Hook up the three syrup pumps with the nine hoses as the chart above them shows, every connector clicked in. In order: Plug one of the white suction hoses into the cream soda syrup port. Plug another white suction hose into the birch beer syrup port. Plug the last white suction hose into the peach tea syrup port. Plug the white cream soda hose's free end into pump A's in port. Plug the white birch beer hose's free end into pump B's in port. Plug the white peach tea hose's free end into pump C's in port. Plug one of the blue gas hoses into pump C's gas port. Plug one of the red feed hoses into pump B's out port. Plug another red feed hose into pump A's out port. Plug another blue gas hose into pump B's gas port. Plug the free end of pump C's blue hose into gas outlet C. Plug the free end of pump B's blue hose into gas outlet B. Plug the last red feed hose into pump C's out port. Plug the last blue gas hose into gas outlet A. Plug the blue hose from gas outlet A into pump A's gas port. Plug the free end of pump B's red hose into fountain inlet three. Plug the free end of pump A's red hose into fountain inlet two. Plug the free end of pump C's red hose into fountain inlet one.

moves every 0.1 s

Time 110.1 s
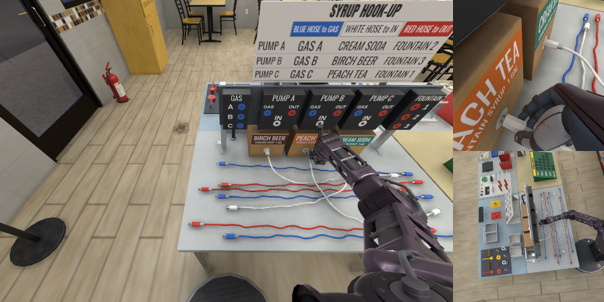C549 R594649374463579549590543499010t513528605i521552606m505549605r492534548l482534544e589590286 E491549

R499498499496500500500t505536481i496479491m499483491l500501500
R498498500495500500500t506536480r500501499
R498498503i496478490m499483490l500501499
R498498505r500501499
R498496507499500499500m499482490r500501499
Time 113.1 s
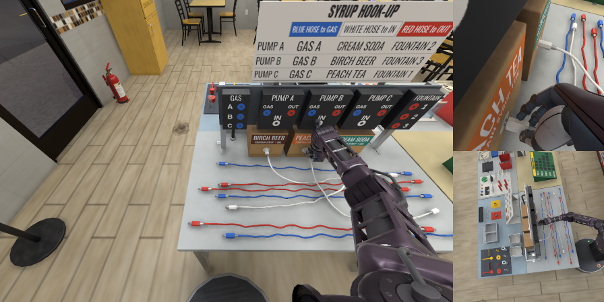C548 R594648377468584545590541487007t507532603i523550605m503552606r492536547l482535543e582589294 E491549

R494498514
R493498514
R492499514504500501500
R492500513506501501500
R491501513508501500500
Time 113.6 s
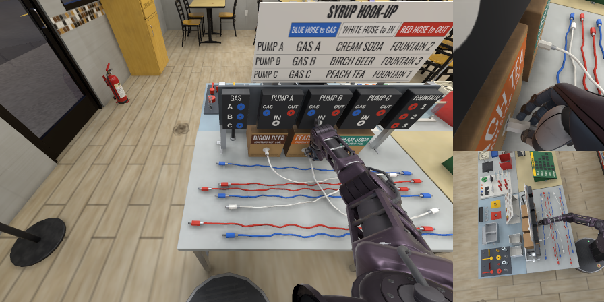C548 R594648379469583547590542485006t506533603i523550605m502553606r492536547l482535543e580589296 E491549

R492501513508501500500
R492500512
R493500512503499501500
R494500508501497501500e501496502
R495500503499496501500
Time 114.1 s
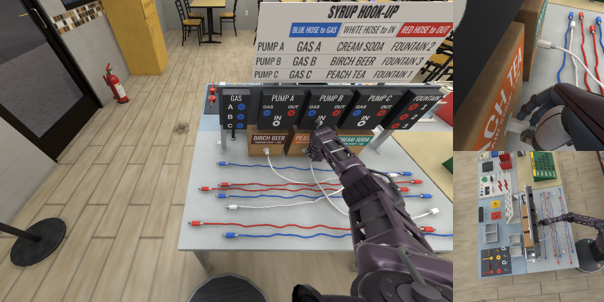C548 R594648378470582549590542485006t507533603i523551605m503553606r492536547l482535543e582590295 E491549

R496501501
R496502500
R496501501501498500500
hold
R496501502
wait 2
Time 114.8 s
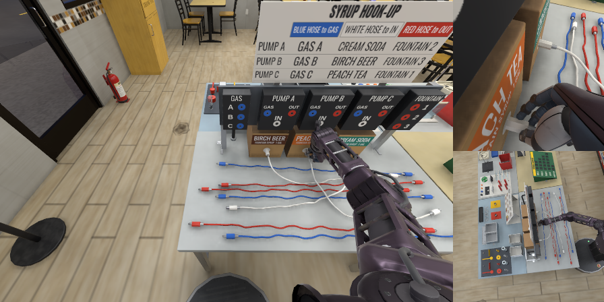C549 R594648377469582548590542487007t508532603i524551605m504553606r492536547l482535543e584589292 E491549

Rt504518493i496491497m501489496
Rt499500500i500499500m500499500
Rt500498500i500502500m500502500
Rt500497500i500504500m499504500
Rt502489500i501509499m500510499r500500501l500500501
Rt503481500i498517498m501518498r500498505l500498504
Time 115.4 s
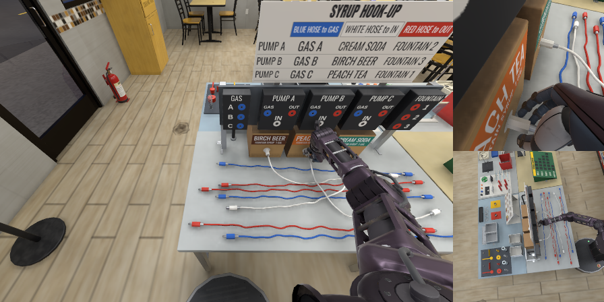C549 R593649377469582548590542487023t509524604i525558605m503560606r492536547l482535543e584589292 E491549

Rt503485500i497515499m502517498r500499504l500499503
Rt502491500i496507500m502505499l501499505
Rt502497501i497500501m501497501r500500502
Rl500499503
Ri499498500r500500502
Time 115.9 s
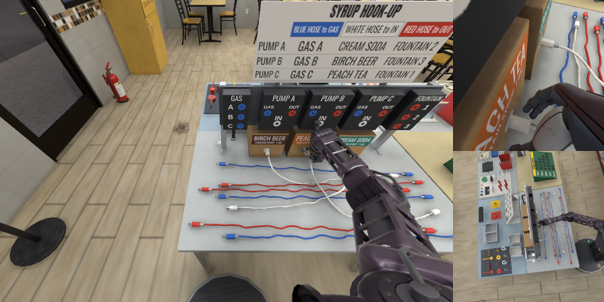C549 R593649377469582548590542487044t512511605i520568605m505568606r492534552l482533549e583589292 E491549

Rm500499500r500500502
R502492496500499500500
R507480490r500500502l501500501
R505469482502494498500
R496464472505485495500
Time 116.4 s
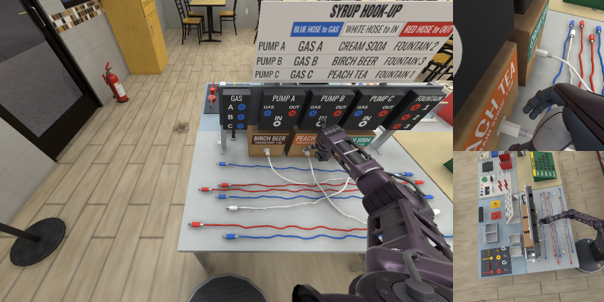C549 R595640372468582548591540493043t512511605i520567605m505568605r492534555l482533550e590587287 E491549

R479467464507477493500
R461477460507472492500
R448488460507470492500
R443496462507470492500e517487477
R442499464508471493500e511491484
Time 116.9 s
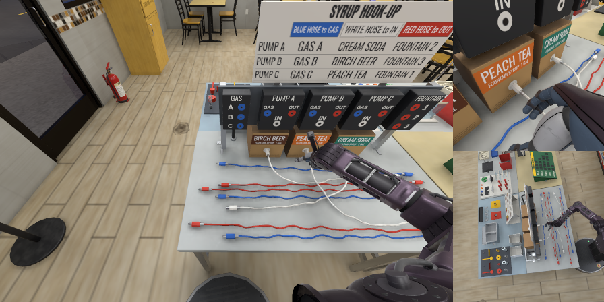C549 R577632355459581541589526537043t512511605i520567605m505568605r492534555l482533550e606580270 E491549

R441500464508472493500e506497488
R440501464507471492500
R441502466507471492500
R440506468508471492500
R439509470508471492500
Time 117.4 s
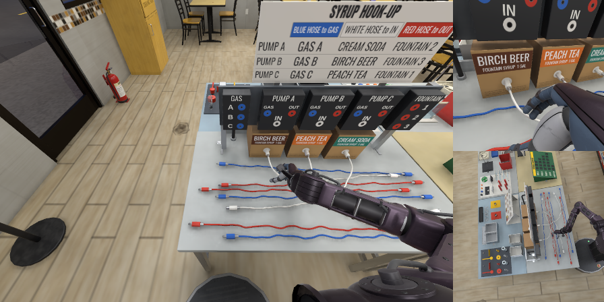C549 R544634336453583530559505580043t512511605i520567605m505568605r492534555l482533550e606583266 E491549

R441513472508470491500e486524502
R442517472508470491500e484524503
R449520471508471492500e486521501
R457522468508471492500
R470525471507475493500
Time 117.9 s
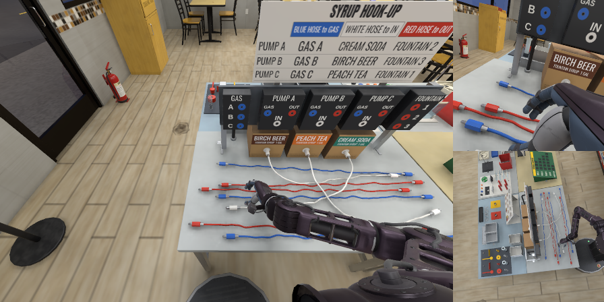C549 R521642323454587519516488598043t512511605i520567605m505568605r492534555l482533550e599595266 E491549

R484527480505482495500
R494523490502490497500
hold
R499503500500499500500
hold
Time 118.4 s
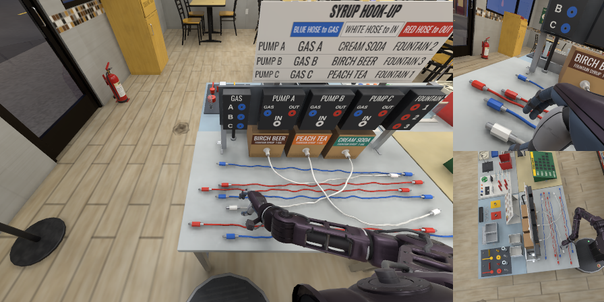C549 R516651317456588515498483598043t512511605i520567605m505568605r492534555l482533550e597598264 E491549

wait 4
R499500501
hold
hold
hold
R495508501t500504500i500495501m500495500
